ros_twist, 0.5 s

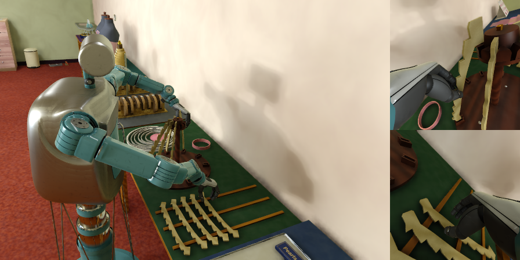R 530 30 51, 0 0 -100, 94 34 0, 32, tips 15 23 125, 21 70 125, 4 70 125. L 427 469 215, -6 -37 -93, -97 25 -4, 3, tips 15 -38 125, 21 -56 125, 4 -56 125. Base. Camera 341 -1077 950, 9 89 -44, 100 -8 4

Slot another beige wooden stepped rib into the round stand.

right_twist: {linear: {x: -0.001, y: 0.000, z: -0.003}, angular: {x: 0.00, y: 0.00, z: 0.00}}
right_gripper: {position: 0.033}
right_thumb: {thumb_x: 0.000, thumb_y: 0.000, thumb_z: 0.000}
right_index: {index_x: 0.000, index_y: 0.000, index_z: 0.000}
right_middle: {middle_x: 0.000, middle_y: 0.000, middle_z: 0.000}
left_twist: {linear: {x: 0.000, y: 0.001, z: -0.002}, angular: {x: 0.00, y: 0.00, z: 0.00}}
left_gripper: {position: 0.000}
left_thumb: {thumb_x: 0.000, thumb_y: 0.000, thumb_z: 0.000}
left_index: {index_x: 0.000, index_y: 0.000, index_z: 0.000}
left_middle: {middle_x: 0.000, middle_y: 0.000, middle_z: 0.000}
cmd_vel: {linear: {x: 0.000, y: 0.000}, angular: {z: 0.000}}
